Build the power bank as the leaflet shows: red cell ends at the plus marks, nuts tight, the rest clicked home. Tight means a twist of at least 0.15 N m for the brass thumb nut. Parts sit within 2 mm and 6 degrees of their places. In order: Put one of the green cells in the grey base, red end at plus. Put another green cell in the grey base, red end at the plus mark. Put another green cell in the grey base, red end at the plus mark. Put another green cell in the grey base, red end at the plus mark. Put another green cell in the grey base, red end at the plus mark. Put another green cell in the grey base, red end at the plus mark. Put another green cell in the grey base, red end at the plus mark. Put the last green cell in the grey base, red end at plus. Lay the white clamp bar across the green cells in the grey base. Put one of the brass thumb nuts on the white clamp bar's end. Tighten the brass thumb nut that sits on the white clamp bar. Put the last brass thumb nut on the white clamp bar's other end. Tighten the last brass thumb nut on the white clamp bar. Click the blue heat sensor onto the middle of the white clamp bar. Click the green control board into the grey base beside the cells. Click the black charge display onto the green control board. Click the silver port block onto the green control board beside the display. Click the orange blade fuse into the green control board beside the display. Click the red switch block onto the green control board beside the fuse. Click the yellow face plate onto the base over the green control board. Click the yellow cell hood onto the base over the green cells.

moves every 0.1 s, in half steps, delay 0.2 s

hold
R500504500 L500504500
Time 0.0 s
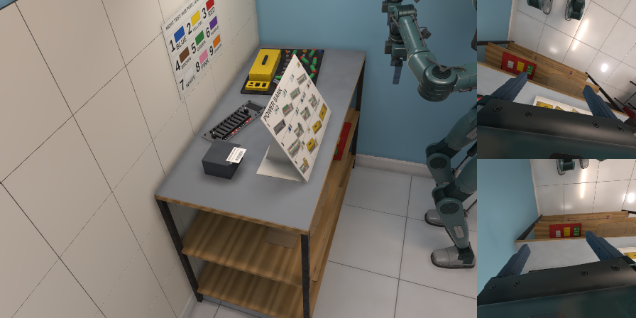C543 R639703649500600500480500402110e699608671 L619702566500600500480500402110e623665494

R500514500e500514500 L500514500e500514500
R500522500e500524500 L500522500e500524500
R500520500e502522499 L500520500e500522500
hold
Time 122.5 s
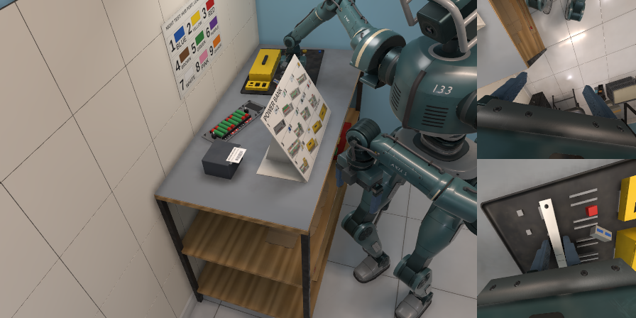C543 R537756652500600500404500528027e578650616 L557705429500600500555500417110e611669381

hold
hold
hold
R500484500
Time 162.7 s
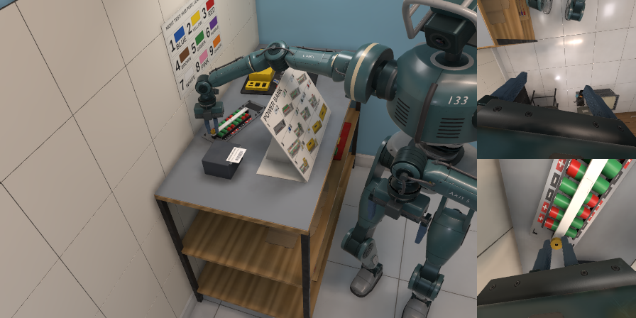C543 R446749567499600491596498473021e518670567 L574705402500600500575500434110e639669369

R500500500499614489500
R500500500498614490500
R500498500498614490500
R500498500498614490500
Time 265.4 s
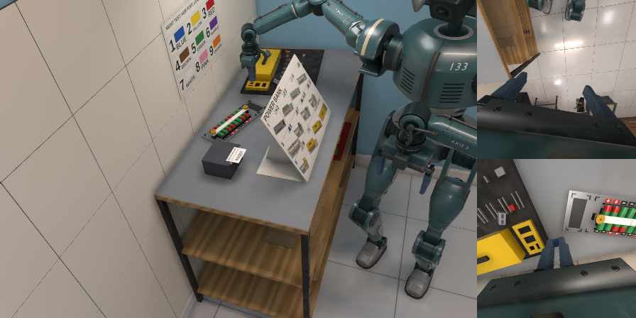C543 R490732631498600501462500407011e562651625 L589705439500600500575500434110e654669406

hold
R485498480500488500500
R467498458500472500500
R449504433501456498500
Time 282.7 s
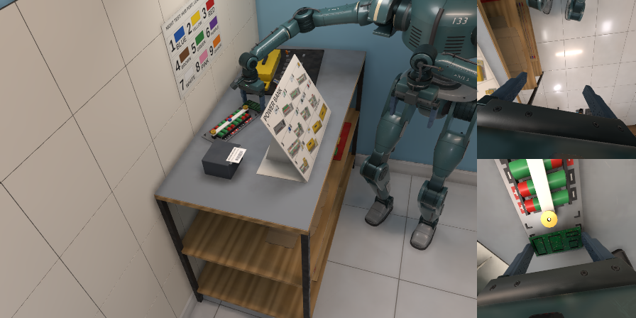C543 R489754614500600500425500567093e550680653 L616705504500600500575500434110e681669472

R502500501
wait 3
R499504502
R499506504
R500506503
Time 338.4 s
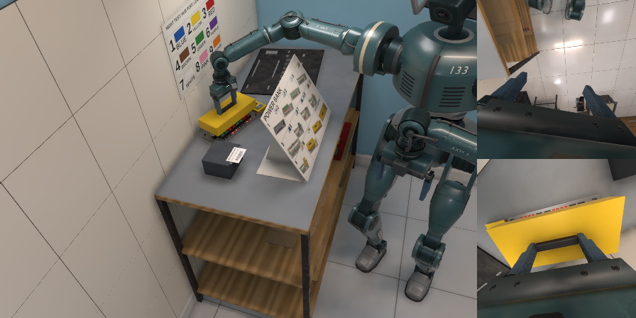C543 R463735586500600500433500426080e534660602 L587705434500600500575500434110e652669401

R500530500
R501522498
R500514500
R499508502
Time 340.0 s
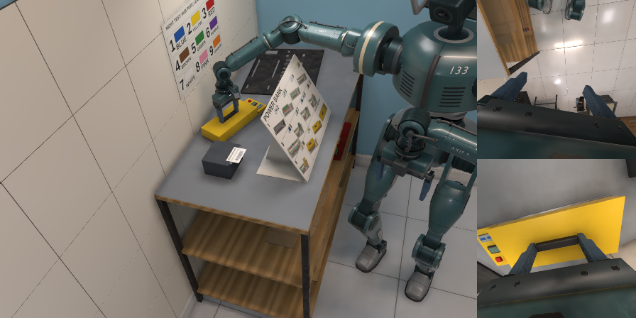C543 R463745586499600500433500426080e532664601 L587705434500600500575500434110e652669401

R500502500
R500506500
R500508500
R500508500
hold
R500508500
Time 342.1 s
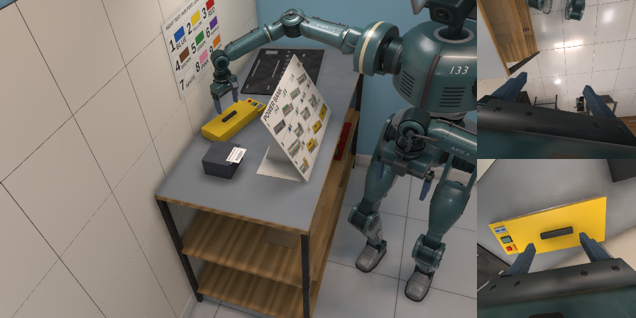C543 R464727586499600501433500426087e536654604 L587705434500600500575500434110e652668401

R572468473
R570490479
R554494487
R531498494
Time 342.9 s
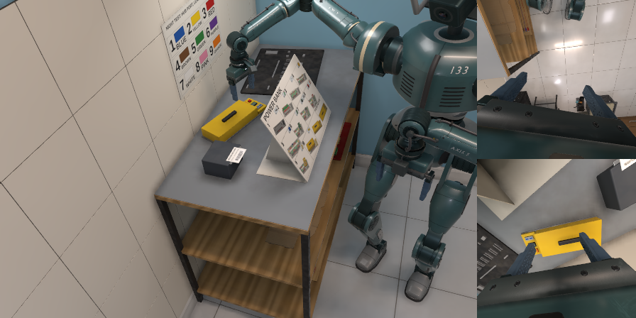C543 R482714579500600501433500426087e548639609 L587705434500600500575500434110e652669401

hold
hold
hold
hold
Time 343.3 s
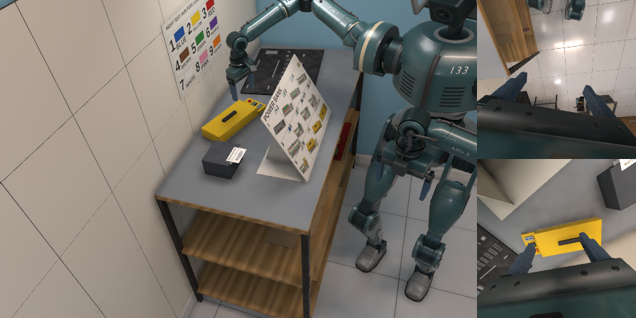C543 R482714579500600501433500426087e548639609 L587705434500600500575500434110e652669401

hold
hold
hold
hold
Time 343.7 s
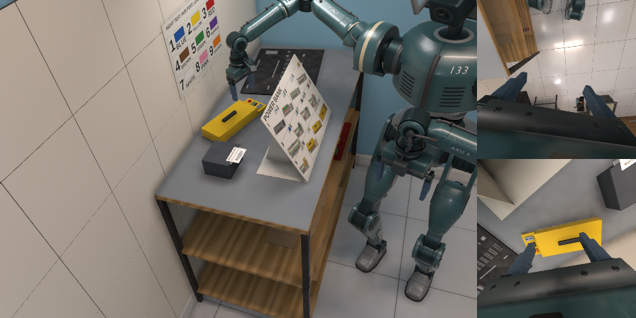C543 R482714579500600501433500426087e548639609 L587705434500600500575500434110e652669401

done
